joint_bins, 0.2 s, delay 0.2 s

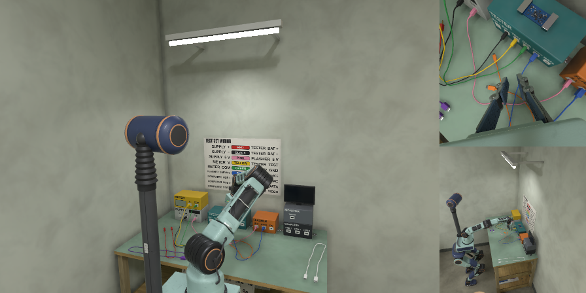R joints 30 54 59 83 -39 49 -23, 659 133 846, 22 29 -93, 81 -59 1, 24. Torso joints 234. Base. Camera -753 -380 1510, 92 37 -15, 37 -93 -3

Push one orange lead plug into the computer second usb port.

129 138 140 118 129 155 74 45 128 128 128 128
